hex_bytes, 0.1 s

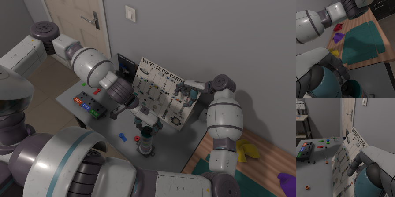R 216 819 601, -42 88 -21, -45 0 89, 39, tips 22 17 145, 22 98 146, 9 54 93. L 31 805 408, 4 100 -1, -96 4 27, 40, tips 22 -28 153, 34 -88 155, 9 -88 155. Base. Camera 1063, 4 81 59, 100 -4 0

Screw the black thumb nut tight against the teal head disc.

800800800800800800AC18008008008008008008008008008038067FC7FA7D862EAA4800800800800800800800800800800800800
